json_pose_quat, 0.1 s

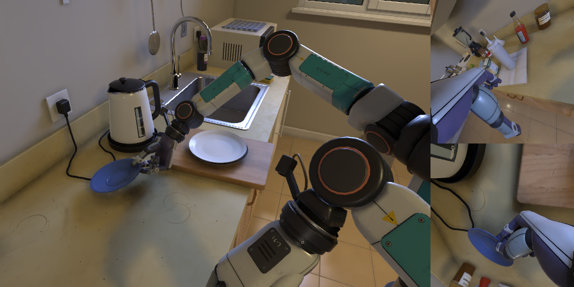R 546 -583 967, 98 17 -13, -13 -2 -99, 0, tips 16 42 122, 23 56 122, 5 54 122, -8 28 66, -16 30 57. L 519 -42 1121, 0 0 -100, -100 0 0, 93, tips 15 10 122, 21 -103 119, 4 -105 123, -13 -106 119, -28 -102 98. Camera 655 115 1500, -39 -74 -55, -90 44 5
{"right": {"position": [0.546, -0.583, 0.967], "rotation": [0.504, -0.576, 0.484, -0.425], "gripper": 0.000, "thumb": [0.016, 0.042, 0.122], "index": [0.023, 0.056, 0.122], "middle": [0.005, 0.054, 0.122], "ring": [-0.008, 0.028, 0.066], "little": [-0.016, 0.030, 0.057]}, "left": {"position": [0.519, -0.042, 1.121], "rotation": [0.001, 0.708, -0.706, -0.001], "gripper": 0.093, "thumb": [0.015, 0.010, 0.122], "index": [0.021, -0.103, 0.119], "middle": [0.004, -0.105, 0.123], "ring": [-0.013, -0.106, 0.119], "little": [-0.028, -0.102, 0.098]}}

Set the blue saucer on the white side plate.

{"right": {"position": [0.546, -0.583, 0.988], "rotation": [0.526, -0.556, 0.467, -0.442], "thumb": [0.017, 0.061, 0.112], "index": [0.022, 0.051, 0.120], "middle": [0.005, 0.046, 0.118], "ring": [-0.008, 0.028, 0.065]}, "left": {"position": [0.519, -0.041, 1.121], "rotation": [0.000, 0.708, -0.707, -0.001]}}
